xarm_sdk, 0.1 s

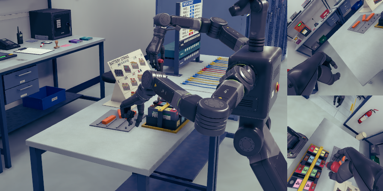R 491 -155 308, -6 -30 -95, 17 94 -31, 38, tips 15 20 125, 24 73 125, 6 73 125, -10 40 66, -21 39 59. L 366 372 201, 0 0 -100, -99 17 0, 6, tips 16 -32 124, 16 -62 126, 6 -43 74, -10 -40 66, -22 -39 59. Base. Camera -306 1658 792, 42 -85 -31, -90 -44 0
right.set_servo_cartesian([491.1, -154.9, 308.4, -162.0, 0.0, 169.8])
right.set_gripper_position(333)
right.move_thumb(14.9, 20.5, 124.6)
right.move_index(24.1, 72.9, 125.3)
right.move_middle(6.3, 73.4, 125.0)
right.move_ring(-10.2, 40.5, 66.2)
right.move_little(-21.1, 38.5, 59.1)
left.set_servo_cartesian([366.4, 371.5, 200.9, 179.9, -0.2, -99.5])
left.set_gripper_position(53)
left.move_thumb(15.5, -31.9, 124.0)
left.move_index(15.9, -62.5, 125.7)
left.move_middle(6.2, -43.3, 73.9)
left.move_ring(-9.8, -40.4, 65.6)
left.move_little(-21.6, -39.3, 59.5)
base.move(0.0, 0.0, 0.0)

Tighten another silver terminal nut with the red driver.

right.set_servo_cartesian([490.1, -155.8, 308.6, -161.9, -0.1, 199.3])
right.set_gripper_position(336)
right.move_thumb(14.9, 20.4, 124.6)
right.move_middle(6.4, 73.3, 125.1)
right.move_little(-20.6, 38.7, 59.5)
left.set_servo_cartesian([366.5, 371.6, 200.8, 179.9, -0.2, -99.5])
left.set_gripper_position(55)
left.move_thumb(15.4, -31.7, 124.0)
left.move_index(15.8, -62.4, 125.7)
left.move_middle(6.1, -43.3, 74.0)
left.move_little(-21.1, -39.4, 58.8)
base.move(0.1, 0.1, 0.0)
